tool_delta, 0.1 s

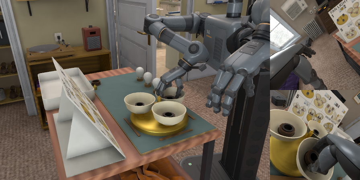R 134 439 886, -4 100 -2, -99 -4 -12, 44, tips 16 15 124, 26 76 125, 6 75 125, -14 43 57. L 217 241 473, 0 100 0, 88 -1 47, 96, tips 17 13 122, 29 -106 123, 6 -107 125, -18 -107 121. Camera 518, -1 41 91, 100 3 0

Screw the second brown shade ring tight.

R500499498499497539485t502520496i499489498m500491498r500499500 L500500500
